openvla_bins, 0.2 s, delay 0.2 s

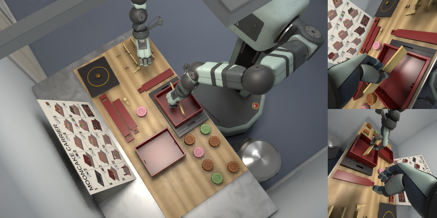R -69 -213 1321, 3 32 95, 11 94 -33, 22, tips 13 23 105, 18 57 105, 3 57 105, -10 57 102. L 61 -42 1327, 32 21 92, 90 -36 -23, 0, tips 14 -35 104, 18 -48 104, 4 -47 102, -10 -56 102. Base. Camera 1351, -3 -33 -94

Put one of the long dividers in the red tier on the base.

128 128 128 128 128 128 70 128 128 128 128 128 128 128 128 128 128 128 128 129 131 131 138 132 128 0 128 128 128 128 128 128 128 128 128 128 128 128 128 128 128
